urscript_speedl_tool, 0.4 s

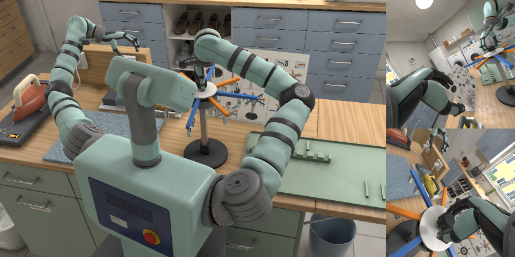R -18 666 1044, -1 100 -2, -13 2 99, 43, tips 13 12 105, 20 67 105, 6 67 105. L -282 664 1266, 49 84 -23, -87 43 -25, 48, tips 13 -9 104, 18 -70 105, 3 -70 105. Base. Camera 1879, -4 64 77, 100 7 0

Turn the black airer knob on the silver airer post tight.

speedl(in_tool([0.000, 0.000, 0.000, 0.04, -0.03, -2.02]), a=5) # right
rq_move(119) # right
set_thumb([0.000, 0.000, 0.000]) # right
set_index([0.000, 0.000, 0.000]) # right
set_middle([0.000, 0.000, 0.000]) # right
speedl(in_tool([-0.001, 0.001, 0.000, 0.00, 0.00, 0.00]), a=5) # left
rq_move(104) # left
set_thumb([0.000, 0.000, 0.000]) # left
set_index([0.000, 0.000, 0.000]) # left
set_middle([0.000, 0.000, 0.000]) # left
set_base([0.000, 0.000, 0.000])
